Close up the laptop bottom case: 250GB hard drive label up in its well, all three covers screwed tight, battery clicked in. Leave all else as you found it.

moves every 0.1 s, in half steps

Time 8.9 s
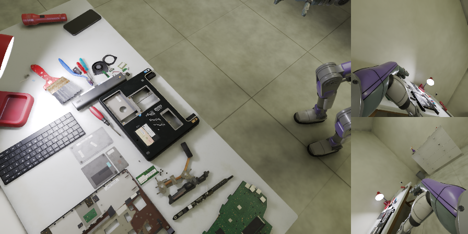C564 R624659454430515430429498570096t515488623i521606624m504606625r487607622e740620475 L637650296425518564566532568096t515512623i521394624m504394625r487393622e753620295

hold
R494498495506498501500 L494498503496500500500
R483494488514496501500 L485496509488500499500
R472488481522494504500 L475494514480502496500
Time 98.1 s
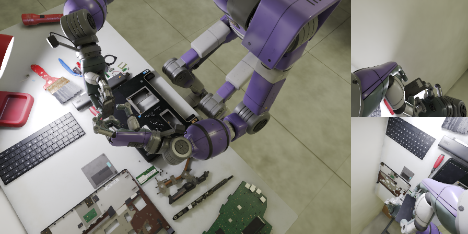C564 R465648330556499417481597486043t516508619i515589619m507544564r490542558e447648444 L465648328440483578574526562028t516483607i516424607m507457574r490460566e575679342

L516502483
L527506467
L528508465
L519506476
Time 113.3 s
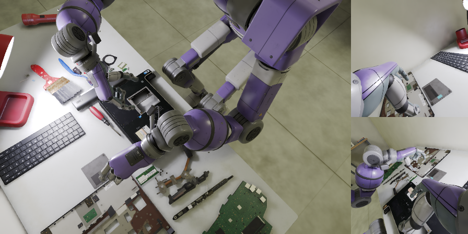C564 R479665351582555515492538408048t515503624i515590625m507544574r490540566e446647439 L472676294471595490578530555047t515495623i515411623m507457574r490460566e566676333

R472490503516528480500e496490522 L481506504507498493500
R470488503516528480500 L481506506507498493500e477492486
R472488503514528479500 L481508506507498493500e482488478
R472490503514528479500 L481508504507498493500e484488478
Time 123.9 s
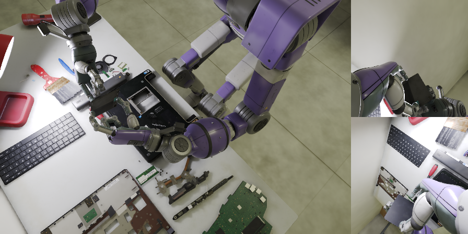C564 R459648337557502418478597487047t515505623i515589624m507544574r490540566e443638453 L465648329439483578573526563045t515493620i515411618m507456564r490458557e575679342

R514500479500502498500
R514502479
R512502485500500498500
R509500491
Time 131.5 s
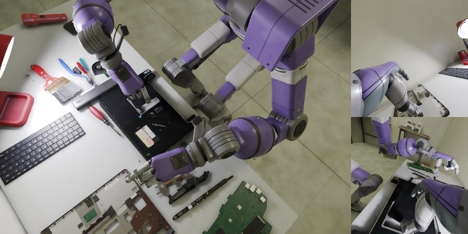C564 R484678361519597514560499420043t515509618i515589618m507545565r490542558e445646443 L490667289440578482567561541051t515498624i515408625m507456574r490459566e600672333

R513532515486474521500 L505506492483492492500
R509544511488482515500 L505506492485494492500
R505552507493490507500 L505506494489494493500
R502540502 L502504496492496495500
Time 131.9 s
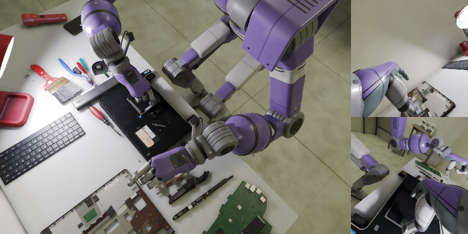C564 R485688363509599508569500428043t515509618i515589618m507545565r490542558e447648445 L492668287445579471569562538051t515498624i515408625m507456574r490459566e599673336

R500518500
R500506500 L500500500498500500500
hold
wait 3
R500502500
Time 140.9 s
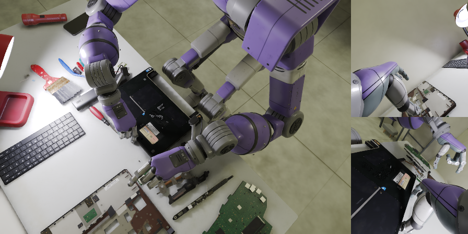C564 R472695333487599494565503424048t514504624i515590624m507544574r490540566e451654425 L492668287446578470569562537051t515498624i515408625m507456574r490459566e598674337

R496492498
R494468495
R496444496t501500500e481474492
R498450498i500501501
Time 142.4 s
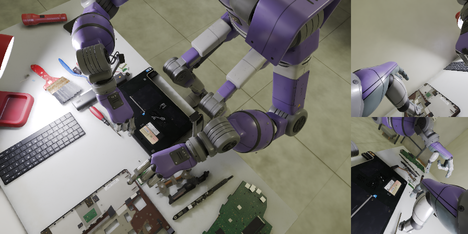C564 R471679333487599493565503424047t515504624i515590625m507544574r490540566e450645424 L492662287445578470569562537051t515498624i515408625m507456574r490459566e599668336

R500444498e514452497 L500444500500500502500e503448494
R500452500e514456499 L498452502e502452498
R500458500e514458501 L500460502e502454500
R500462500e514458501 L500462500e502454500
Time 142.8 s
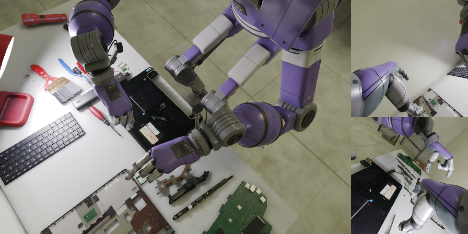C564 R471669333487599493565503424047t515504624i515590625m507544574r490540566e453635424 L492652288445578470568563537051t515498624i515408625m507456574r490459566e599657335

R500458500e514456501 L500460498e502452500
R500458500e514456501 L500458500e502452500
R500462500e514458501 L500462500e502454502
R500462500e514458499 L500460500e502454500
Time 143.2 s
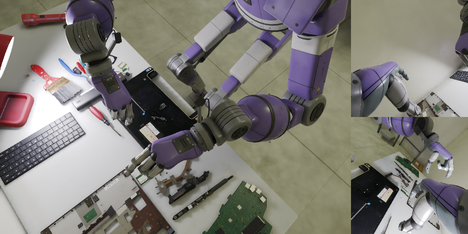C564 R471659333488599493565503424047t515504624i515590625m507544574r490540566e456626424 L492642287445578470568563537051t515498624i515408625m507456574r490459566e600647335

R500462500e514458499 L500462500500500498500e502454500
R500466500e516460500 L500466500e502454500
R500476500e518466500 L500476500e504456504
Re514482499 L500490500e504474502
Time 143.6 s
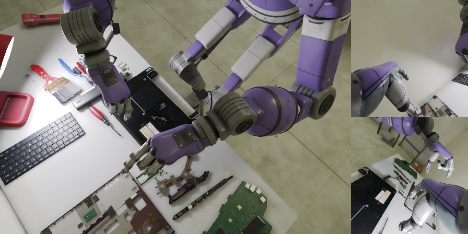C564 R471652333487599493565503424047t515504624i515590625m507544574r490540566e459618424 L492635287445578470569562537051t515498624i515408625m507456574r490459566e600637336

L500498500
hold
R500496500500500500500
hold
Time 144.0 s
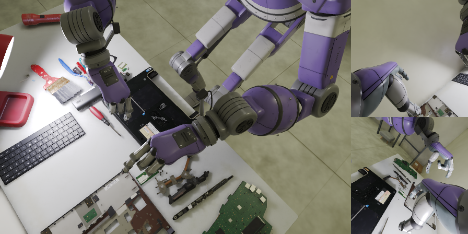C564 R471652333488599493565503424047t515504624i515590625m507544574r490540566e460617424 L492635287446578470569562537051t515498624i515408625m507456574r490459566e601636336

hold
Lt500501500i500499500m499500502
Lt500505500i503495501m499498516
Lt500509500i506490500m498485537
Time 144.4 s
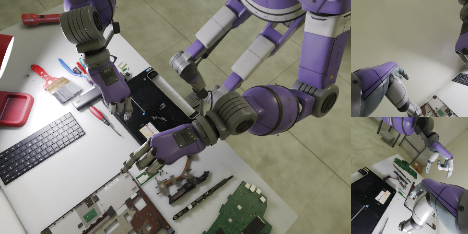C564 R471652333488599493565503424047t515504624i515590625m507544574r490540566e460617424 L492635287445578470569562537056t515501624i517404626m506456585r490459566e601636336

Lt500512499i506491500m499453546
Lt500509498i506492498m501442532
Lt500505499i503496499m502459513
Lm502478501
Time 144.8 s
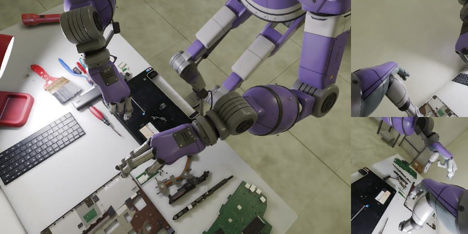C564 R471652333488599493565503424047t515504624i515590625m507544574r490540566e460617424 L492635287445578470569562537096t515512623i523396625m506400626r490459566e601636336

hold
hold
Rt500499500i500501500m499500501
Rt500495501i502506501m499502516
Rt500489500i505508501m498519538
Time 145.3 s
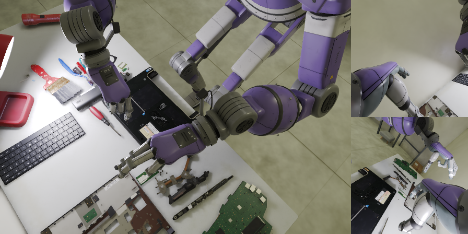C564 R471652333488599493565503424050t515503624i516592625m506543579r490540566e460617424 L492635287445578470569562537096t515512623i523394624m507394625r490459566e601636336

Rt500486499i506513499m499543546
Rt500489499i506508500m501553532
Ri504507499m502541513
Rm502524501
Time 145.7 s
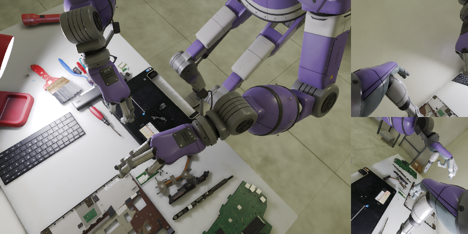C564 R471652333488599493565503424096t515488623i523605625m506596626r490540566e460617424 L492635287445578470569562537096t515512623i523394624m507394625r490459566e601636336

hold
Rm500505499
hold
Rt500504501i500499500m500499500 Lt500495502i500501501m500501500
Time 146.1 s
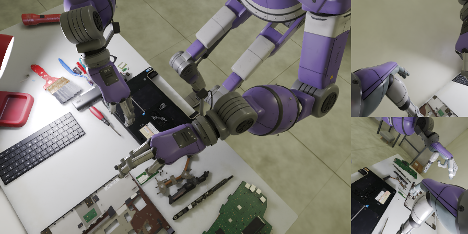C564 R471652333488599493565503424096t515488623i524606624m506606625r490540566e460617424 L492635287445578470569562537096t515512623i523394624m507394625r490459566e601636336

R492500517500504498500t500511501i500493501m500492500 L491508511505500494500t500489501i500507501m500506500
R483500545496508496500t500516501i500488501m500487500 L479520526511500489500t500488501i500512501m500512500
R475502572495514491500t500513500i500486500m500488500 L466532543518500484500t500488501i500514501m500511500
R469502591493518489500t500512500i500488500m500488500 L456544556524500478500t500493500i500512500m500512500
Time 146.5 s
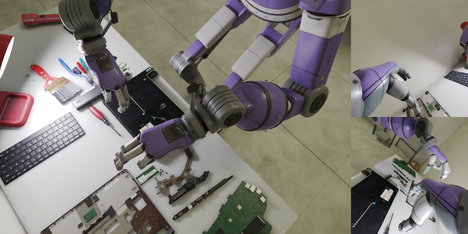C564 R467652343491599491559498419072t515505624i524591625m506593625r490540566e459618434 L487640294453585478574552543077t515499625i523409626m507406625r490459566e595638337

R466502601491520489500t500513500i500488500m500488500 L452548561526500477500t500496500i500511500m500512500
R463502605491520489500t500514500i500487500m500488500 L449550563527500475500i500510500m500512500
R463502605491520489500t500511500i500488500m500488500 L447552567525498474500t500498498i500511500m500512500
R463502605493520489500t500503500i500495500m500489500 L447552569522496476500t500492500i500511500m500512500e425508523
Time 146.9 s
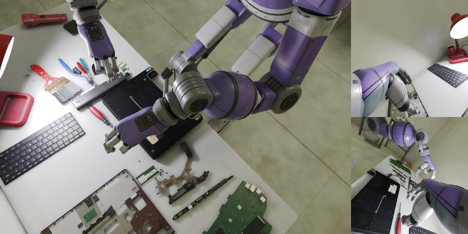C564 R461652363496599486547489413045t515518624i524578625m506580625r490540566e460616461 L478650307468594493580531551061t515495625i523420626m507419626r490459566e580641341

R466502603493520487500t500502500i500495500m500495500 L447552569518492478500t500489500i500512500m500512500e437498506
R466502601491520487500t500499500i500499500m499500500 L447552567514490479500t500489500i500506500m500506500e445490488
R466504603491520489500t501512498i499493499m500495499r500500499 L447554569510486481500t500490500i500504500m500505500e443486484
R466504603493518489500t500502500i500498500m500498500r500500501 L449556571506484481500t500489500e439484488
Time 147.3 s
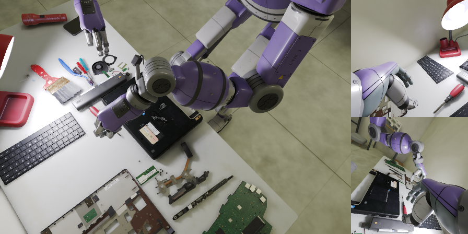C564 R453653387503598479531479407032t515524624i523571625m506572625r490540565e465603485 L466664324485599502579511561035t515481625i523431626m506431626r490459566e567640341

R469502591493516489500t501512498i500494499m500493499r500500499 L446556573502482482500t500495499i500505499m500505499e430480495
R473502574495514491500t499496501i501502501m500501501r500500501 L449556571500480484500t500499500i500501500m500501500e425480509
R481504548497510494500 L451562567498480484500t500499500e424484535
R491502525 L456568562497482486500t501485497i500505499m500505498r500500499e427486547
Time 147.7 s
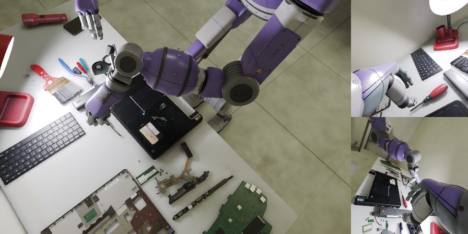C564 R448653401506597475521474406034t515523624i524572626m506572626r490540566e468588496 L456677338497600500570502571029t515477624i523433626m507433625r490459566e551636343

R497500508500502500500t500497500m500501500 L470568543499490490500t500497500i500499500m500499500r500500501e449484525
R500500502 L486566521500496496500e472484495
L498548502e489490485
L500524498e499498492
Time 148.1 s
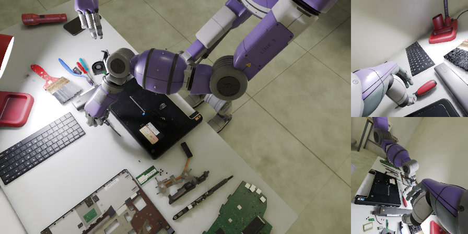C564 R448653401505597475521474406036t515521624i524573626m506572625r490540566e468587497 L453688342500600500568500574026t515474624i523433625m507432625r490459566e544633345

hold
hold
hold
L500506500
L500512502
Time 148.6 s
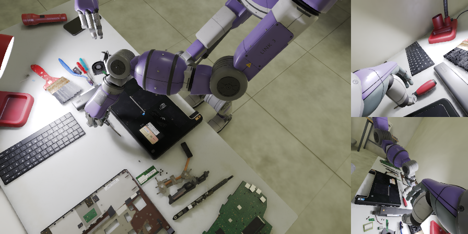C564 R448653401505597475521474406036t515521624i524573626m506572625r490540566e468587497 L453689342500600500568500574027t515474624i523432626m507432625r490459566e544633345

L500516502
L500518500
L500520500
L500522502e494496495
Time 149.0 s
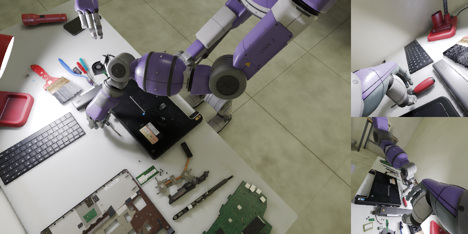C564 R448653401505597475521474406036t515521624i524573626m506572625r490540566e468587497 L453693342500600500568500574027t515474624i523432626m507432625r490459566e544633346

L500518502e493492491
L500512498500498500500e495494491
L500506500e496496496
L500504500
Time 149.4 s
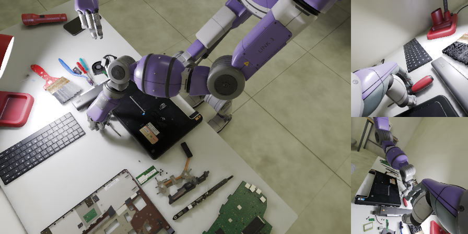C564 R448653401505597475521474406036t515521624i524573626m506572625r490540566e468587497 L453696343500600500567500574027t515475624i523433625m507432625r490459566e542632345

hold
hold
R500500500 Lt500497500i501503500m500503500
Lt500495500i500505500m500505500
Li500505500m500505500
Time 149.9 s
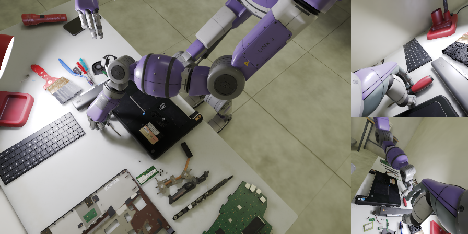C564 R448653401505597475521474406036t515521624i524573626m506572625r490540566e468587497 L453696343500600500567500574024t515474625i524435626m506435625r490459566e542632345

Lt500494500i500505500m500505500
Lt501494500i500505500m500505500
Lt501493500i500505500m500505500
Lt501492499i500506500m500505500
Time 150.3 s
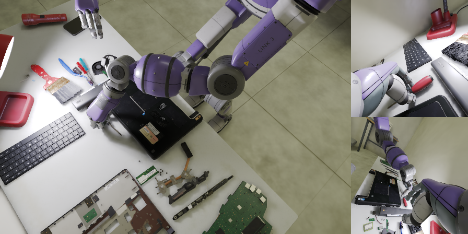C564 R448653401505597475521474406036t515521624i524573626m506572625r490540566e468587497 L453695343500600501567499574014t514471625i524441626m506442625r490459566e542632345

Lt501491499m500505500
Lt501496499i500500499m500503500
Lt501490497i499504498m500502498r500500499
Lt502484495i499506497m499504497r500500497
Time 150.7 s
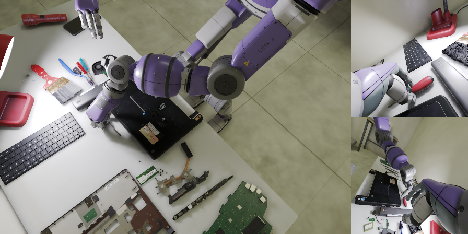C564 R448653401505597475521474406036t515521624i524573626m506572625r490540566e468587497 L453695343500600501567499574013t515471625i524442625m507443626r490459566e542632345

Lt502480494i498508498m499506497
Lm499507497r500500497
Lr500500497
Lt502484495i499508497r500500497
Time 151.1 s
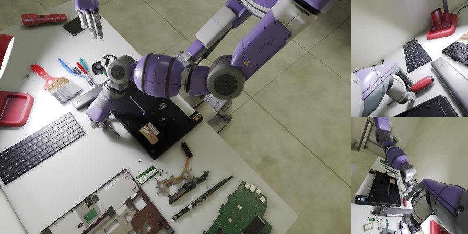C564 R448653401505597475521474406036t515521624i524573626m506572625r490540566e468587497 L453695343500600501567500574009t515468625i523444626m506443625r490459562e542632345

Lr500500497
hold
Lr500499497
L502498498
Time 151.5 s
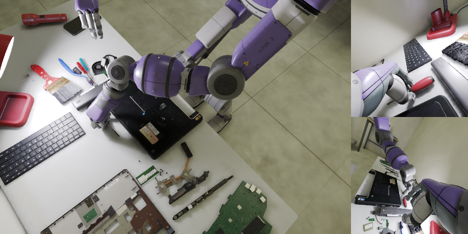C564 R448653401505597475521474406036t515521624i524573626m506572625r490540566e468587497 L453695343500600501567500574009t515467625i524444625m506443625r490459558e542632345

L502492498
L500482500t501484495r500499498
L500476500t501486496i499506498
L500474500t501489497i499505498m500506497
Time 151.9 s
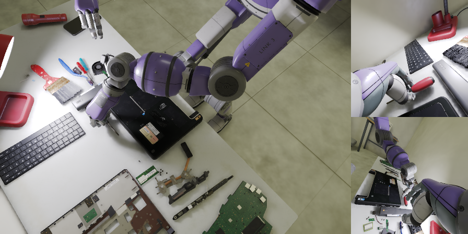C564 R448653401506597475521474406036t515521624i524573626m506572625r490540566e468587497 L453692343500600500567500574009t514467625i524444626m506443625r490458556e543632344

L500476500r499499499
L500478500
L500482500
L500490500
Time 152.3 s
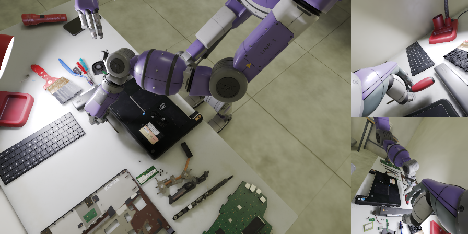C564 R448653401506597475521474406036t515521624i524573626m506572625r490540566e468587497 L453688343500600500567500574009t514468625i524444625m506443625r489457555e543632343

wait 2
Lr500502501
L500498500
hold
Lr500501501
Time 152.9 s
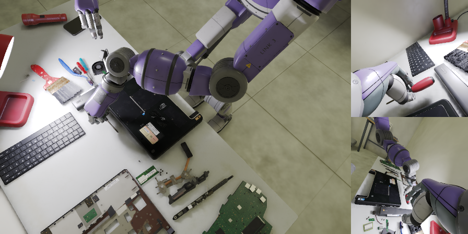C564 R448653401505597475521474406036t515521624i524573626m506572625r490540566e468587497 L453687343500600500567500574009t514468625i524444625m506443625r489459557e543632343

Lr500501501
Lr500501501
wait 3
L504494498506508505500
L508486497511514509500
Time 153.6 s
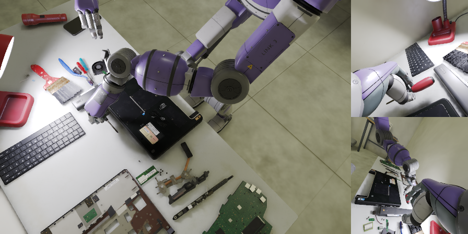C564 R448653401506597475521474406036t515521624i524573626m506572625r490540566e468587497 L453686342498600503570499571009t515468625i524444625m506443625r489460557e544632342

L513480495517520512500
L513476495523524514500
L515472493524526517500
L517472496522528516500e547492448
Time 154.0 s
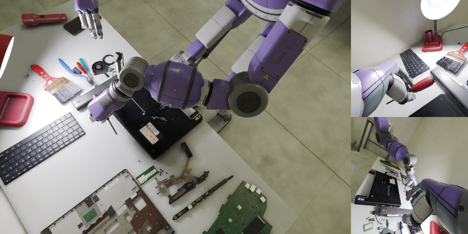C564 R448653401506597475521474406036t515521624i524573626m506572625r490540566e468587497 L456682342491598517580497560009t515468625i524444625m506443625r489460557e554633333

L515474495523528514500
L515474493525526515500
L515474493526526517500
L515474493526526519500
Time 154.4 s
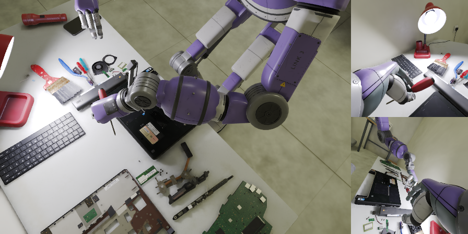C564 R448653401506597475521474406036t515521624i524573626m506572625r490540566e468587497 L459675342485591538592499540009t515468625i524444625m506443625r489460557e563630323

L515474493528522519500
L517476494530518519500
L519478494530512521500
R500502496 L519480494532508521500
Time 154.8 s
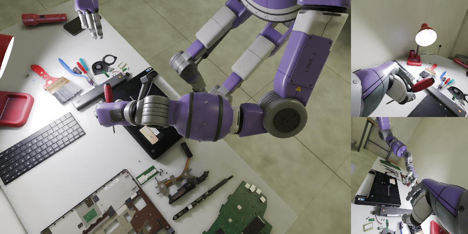C564 R448653401506597475521474406036t515521624i524573626m506572625r490540566e468587497 L462670342479580556595504530009t515468625i524444625m506443625r489460557e570626317

R500508476499498506500 L519484494532502521500
R501516450499494514500 L519488492534496520500
R504522422498492522500 L520492496534490518500
R505526406497490526500 L518492498532486517500
